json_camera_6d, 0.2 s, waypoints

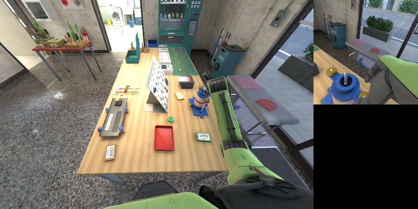R 340 -61 677, -12 33 94, 95 -25 21, 24, tips 15 19 124, 15 74 125, 7 44 74, -10 40 66. Base. Head -8 48. Camera 653, 0 -67 -74
{"arm": {"position": [0.340, -0.061, 0.677], "rotation": [-0.303, -0.911, 0.281, 0.945, -0.251, 0.209], "gripper": 0.024, "thumb": [0.015, 0.019, 0.124], "index": [0.015, 0.074, 0.125], "middle": [0.007, 0.044, 0.074], "ring": [-0.010, 0.040, 0.066]}, "base": [0.000, 0.000, 0.000], "head": [-0.142, 0.838]}

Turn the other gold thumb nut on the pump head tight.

{"arm": {"position": [0.339, -0.035, 0.693], "rotation": [-0.273, -0.928, 0.255, 0.953, -0.225, 0.202], "gripper": 0.024, "thumb": [0.015, 0.020, 0.124], "index": [0.015, 0.075, 0.126], "middle": [0.006, 0.043, 0.075], "ring": [-0.010, 0.040, 0.066]}, "base": [0.000, 0.000, 0.000], "head": [-0.144, 0.840]}
